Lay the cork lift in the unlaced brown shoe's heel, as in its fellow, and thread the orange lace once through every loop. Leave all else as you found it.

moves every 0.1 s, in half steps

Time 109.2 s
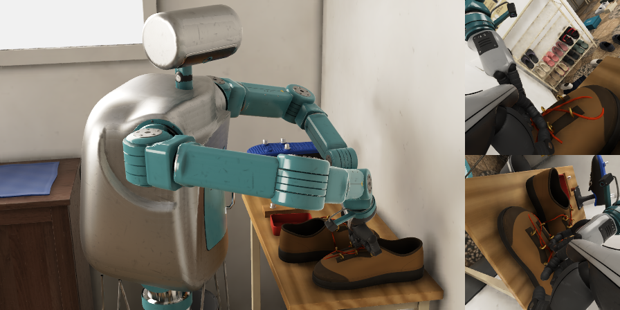C519 R579678580548586483491524597004t518533607i518561608m506543574e527603508 L574686607513599489488513598000t517461607i519449608m507456566e545619700

hold
L501498501500500494500
L504496501502500487500
L507492501503500480500
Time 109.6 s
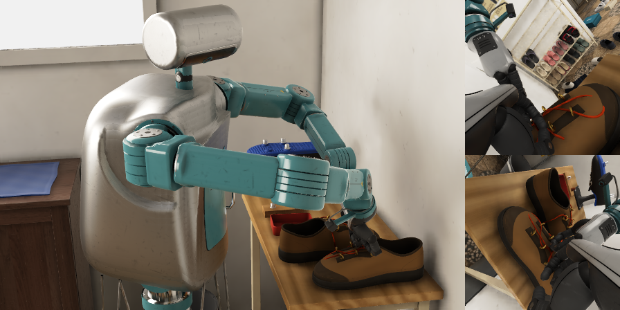C519 R579678580548586483491524597004t518533607i518561608m506543574e527603508 L574686607517598489488513598000t517461607i519449608m507456566e544619701

L508488500503500475500
L511482500503500472500
L513480502502500473500
L514480503502500479500
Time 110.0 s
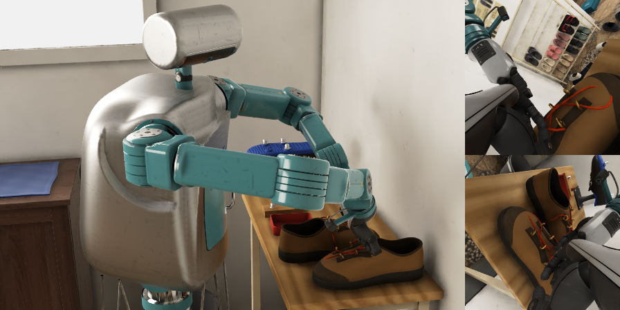C519 R579678580548586483491524597004t518533607i518561608m506543574e527603508 L577682607535593491490513599000t517461607i519449608m507456566e542621703

L514482503502500484500e499494504
L513484502502500490500
L508488500500500494500
hold
